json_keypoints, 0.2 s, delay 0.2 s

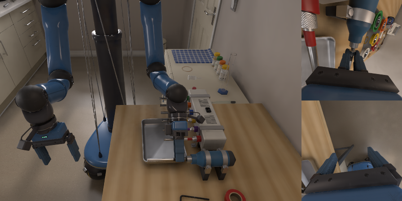R 653 -212 956, 21 13 -97, -21 -96 -18, 94. L 725 173 936, 73 -14 -67, 66 -13 74, 17. Camera 1108 -27 1520, -76 19 -62, 23 97 1
{"right": {"points": [627.1, -227.5, 1072.1, 664.7, -157.0, 966.0, 641.0, -266.7, 945.9]}, "left": {"points": [637.8, 190.3, 1017.0, 737.0, 170.6, 949.7, 712.8, 175.4, 922.7]}}

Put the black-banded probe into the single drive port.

{"right": {"points": [626.8, -228.1, 1072.2, 664.4, -157.6, 966.0, 640.8, -267.3, 946.0]}, "left": {"points": [639.3, 196.1, 1017.4, 733.0, 177.5, 944.2, 719.7, 180.1, 929.3]}}
